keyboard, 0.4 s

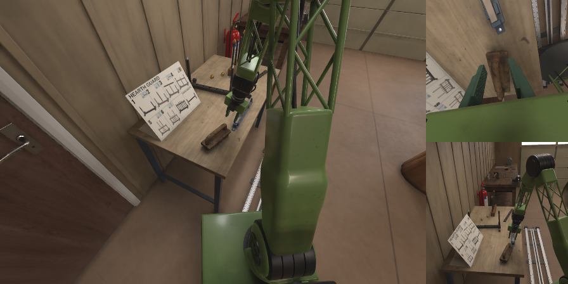R 99 616 655, -14 99 9, 78 17 -60, 44. Base. Camera 1487, 0 78 62, 100 0 0

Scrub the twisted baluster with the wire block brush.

> a35 r3 s25 k1 e3 l6
